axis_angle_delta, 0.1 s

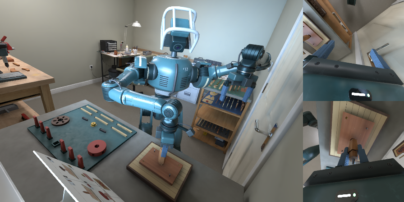R 524 -114 118, 0 0 -100, 98 -19 0, 27. L 399 220 320, 0 0 -100, 0 100 0, 110. Base. Camera 943 -261 575, -88 15 -46, 11 99 10

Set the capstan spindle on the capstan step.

right position: -0.2 0.2 -0.3; rotation: 0.00 -0.03 1.00 0.4; gripper: 0.1
left position: 0.0 0.0 0.0
